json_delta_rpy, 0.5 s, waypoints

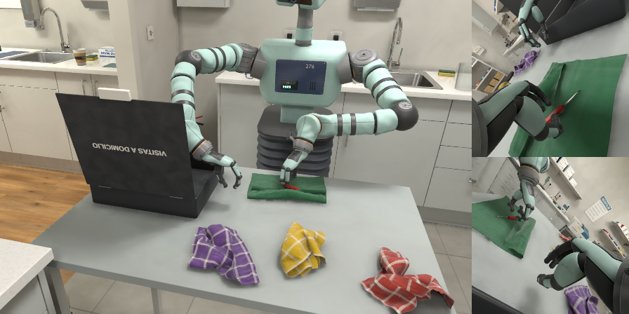R 594 -164 67, 4 26 -97, 18 95 26, 22, tips 13 22 104, 18 57 105, 3 57 105. L 465 1 17, 0 0 -100, -91 42 0, 11, tips 15 -23 90, 15 -56 92, 5 -37 63. Base. Camera 1502 36 598, -88 -18 -43, -20 98 1

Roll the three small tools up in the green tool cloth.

{"right": {"thumb": {"thumb_x": -0.1, "thumb_y": -0.5, "thumb_z": 0.4}, "index": {"index_x": 0.0, "index_y": 0.2, "index_z": 0.2}, "middle": {"middle_x": 0.6, "middle_y": 0.6, "middle_z": 0.1}}, "left": {"position": {"x": -1.4, "y": -0.1, "z": -15.4}, "rotation": {"roll": 0.0, "pitch": -0.1, "yaw": 0.0}, "grip": 0.14, "thumb": {"thumb_x": 0.0, "thumb_y": 0.2, "thumb_z": 0.1}, "index": {"index_x": -0.1, "index_y": -0.1, "index_z": 0.1}, "middle": {"middle_x": -0.2, "middle_y": 0.0, "middle_z": 0.4}}, "base": {"forward": -0.2, "left": 0.1, "turn_left": 0.0}}
